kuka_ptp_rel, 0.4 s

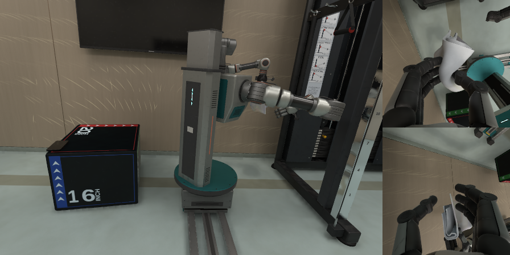R joints 73 61 -84 92 -47 51 20, 585 -201 632, 15 80 -57, -98 19 0, 36, tips 0 -28 145, 23 26 146, 0 26 146, -23 26 146. L joints 103 5 -83 58 -83 104 -92, 594 -14 768, 0 0 -100, -83 -56 0, 16, tips 0 16 145, 23 -15 147, 0 -17 147, -23 -15 147. Torso joints 308. Base. Camera -962 -771 944, 68 67 -29, 71 -70 6

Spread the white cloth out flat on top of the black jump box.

R: PTP_REL {A1 -0.03, A2 -0.02, A3 0.01, A4 -0.05, A5 0.05, A6 0.02, A7 -0.04}
R: GRIP(36.4)
L: PTP_REL {A1 -0.02, A2 -0.10, A3 -0.04, A4 -0.17, A5 -0.02, A6 0.00, A7 -0.08}
L: GRIP(12.7)
SET_base({forward -3.2, left -3.9, turn_left 13.86})
